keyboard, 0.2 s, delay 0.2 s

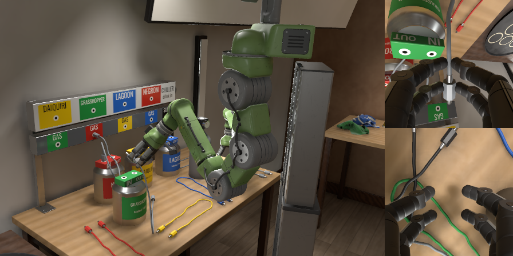R 204 682 1675, -4 98 -20, -100 -4 -2, 34, tips 18 -25 147, 18 25 146, -18 25 146, -18 -25 147. L -185 494 1219, -62 78 3, -27 -18 -94, 3, tips 19 9 147, 18 -9 147, -18 -13 146, -18 15 146. Base. Camera 767, 1 28 96, 100 -4 0

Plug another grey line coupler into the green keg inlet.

R> x1 L> d6 w14 x3 B 2 14 0.1
